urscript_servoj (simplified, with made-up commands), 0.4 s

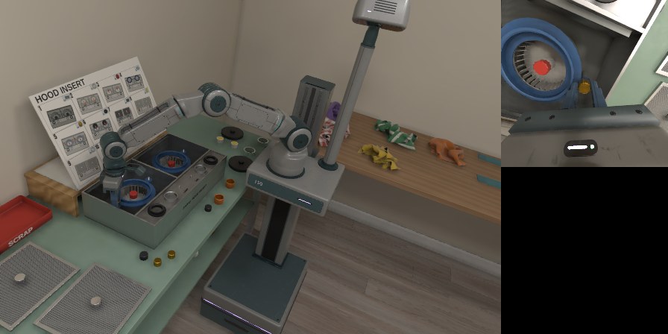R joints 45 61 10 58 -9 62 -151, 573 -438 938, 0 1 -100, 90 43 0, 24. Torso joints 591. Base. Camera 1362 276 1834, -79 -26 -56, -41 90 16
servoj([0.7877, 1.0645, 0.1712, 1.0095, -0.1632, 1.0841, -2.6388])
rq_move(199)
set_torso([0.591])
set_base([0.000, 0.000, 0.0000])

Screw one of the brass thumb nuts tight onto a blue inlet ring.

servoj([0.7232, 1.0591, 0.0330, 1.0120, -0.0281, 1.0734, -2.0088])
rq_move(255)
set_base([0.000, 0.000, -0.0001])
